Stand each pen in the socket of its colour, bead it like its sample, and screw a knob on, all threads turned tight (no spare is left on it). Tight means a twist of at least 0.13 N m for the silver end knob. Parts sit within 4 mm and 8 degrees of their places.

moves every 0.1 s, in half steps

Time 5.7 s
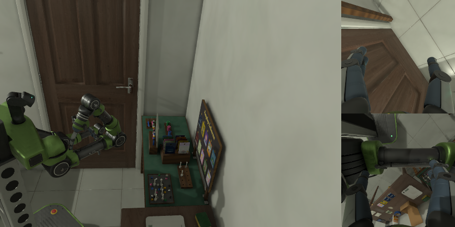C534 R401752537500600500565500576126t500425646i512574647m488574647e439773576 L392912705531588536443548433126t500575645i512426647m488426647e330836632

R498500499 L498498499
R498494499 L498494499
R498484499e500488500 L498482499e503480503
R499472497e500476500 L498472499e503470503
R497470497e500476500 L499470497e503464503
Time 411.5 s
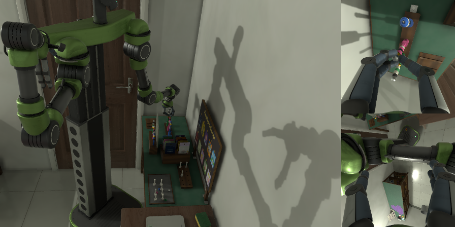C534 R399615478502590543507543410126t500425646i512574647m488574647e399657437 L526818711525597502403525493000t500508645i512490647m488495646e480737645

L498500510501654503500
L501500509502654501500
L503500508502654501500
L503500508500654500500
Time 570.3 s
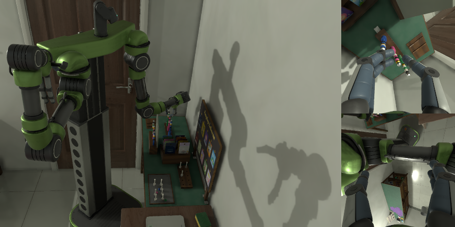C534 R399631478502590543507543410126t500425646i512574647m488574647e399673437 L523806698482598511418479554016t500517645i512484646m488484646e478755632

Li500521490m500521490
Li500521490m500521490
Li500520489m500520489
Li500518487m500518487
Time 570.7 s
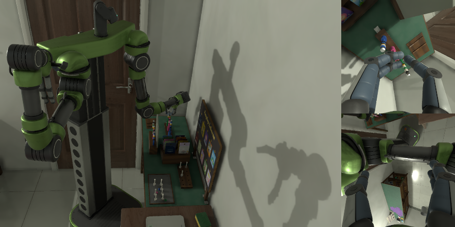C534 R399631478502590543507543410126t500425646i512574647m488574647e399673437 L523806698482598511418479554000t500522645i512505637m488505637e478755632

Li500515487m500515487
Li500510489m500510489
Li500506491m500506491
Li500504492m500504492
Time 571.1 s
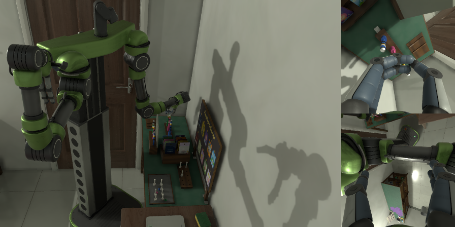C534 R399631478502590543507543410126t500425646i512574647m488574647e399673437 L523806698482598511418479554000t500523645i512519624m488519624e478755632

Li500503492m500503492
Li500502492m500502492
Li500502492m500502492
Lt500499500i500501492m500501492
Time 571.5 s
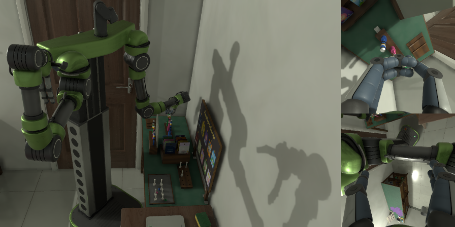C534 R399631478502590543507543410126t500425646i512574647m488574647e399673437 L523806698482598511418479554000t500523645i512522615m488522614e478755632

Li500501492m500501492
Lt500492500i500500492m500500492
Lt500487500i500500492m500500492
Li500500492m500500492
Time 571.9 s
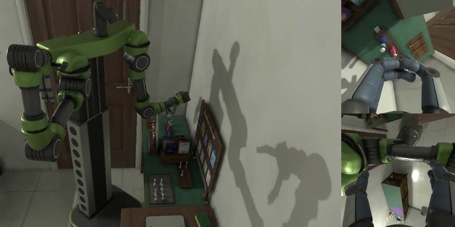C534 R399631478502590543507543410126t500425646i512574647m488574647e399673437 L523806698482598511418479554000t500516645i512522604m488522604e478755632

Li500499493m500499493
hold
hold
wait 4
L498516504499494497500
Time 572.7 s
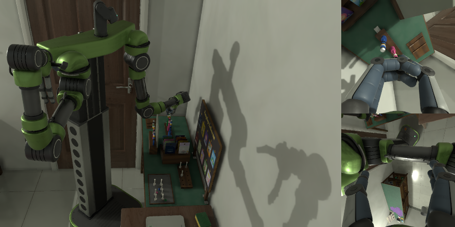C534 R399631478502590543507543410126t500425646i512574647m488574647e399673437 L523806698482598511418479554000t500509645i512522597m488521597e478755632

L498534504499486497500
L498548506499480497500
R498498504 L498550506500480500500
L498538504500484500500
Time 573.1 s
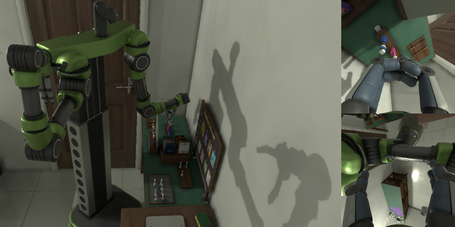C534 R399631478502590543507543410126t500425646i512574647m488574647e399673437 L523812698482598509414480547000t500509645i512522597m488521597e479754634

hold
L499508502
hold
hold
L502508494500502500500
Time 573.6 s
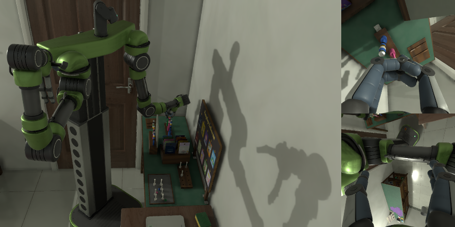C534 R399630478502590543507543410126t500425646i512574647m488574647e399673437 L523815698482598509412480543000t500509645i512522597m488521597e480754635

L505516489
L505530489500506500500
L503538493500506500500
L501538498500506500500
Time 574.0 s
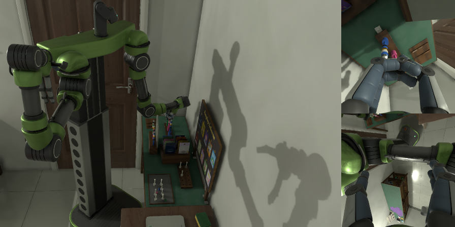C534 R399630478502590543507543410126t500425646i512574647m488574647e399673437 L524819697482598509413479545000t500509645i512522597m488521597e480754634

L499532502500506500500
L500524504
L499520502
L497518501
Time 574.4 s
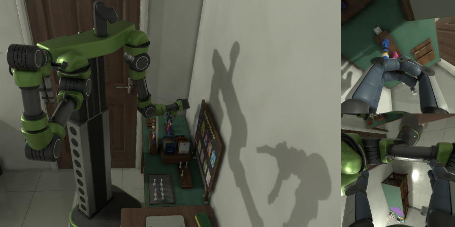C534 R399630478502590543507543410126t500425646i512574647m488574647e399673437 L524823697482598510414479547000t500509645i512522597m488521597e481754634

L494518499
L489520500
L486524498m500500501
L484530497m500500502
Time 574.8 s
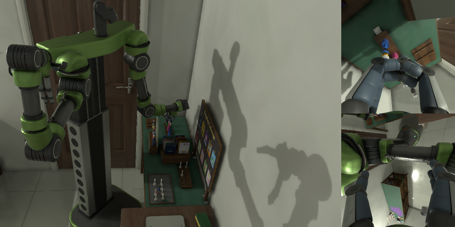C534 R399631477502590543507543410126t500425646i512574647m488574647e399673437 L523825697483598510414480548000t500509645i512522596m488522596e480754634

L486536498i500499503m500499504
L487540499i500499505m500498506
L487542499i500498506m500497507
L489544500500508504500i500497508m500496509
